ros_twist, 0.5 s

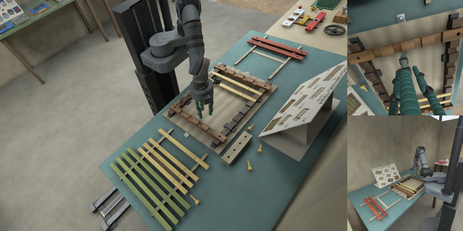R 465 -136 61, 0 1 -100, -86 -50 -1, 43. Base. Camera 898 -584 869, -53 33 -78, 70 69 -18

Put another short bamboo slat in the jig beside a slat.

twist: {linear: {x: 0.021, y: -0.238, z: -0.003}, angular: {x: 0.00, y: 0.02, z: -0.01}}
gripper: {position: 0.043}
cmd_vel: {linear: {x: 0.000, y: 0.000}, angular: {z: 0.000}}
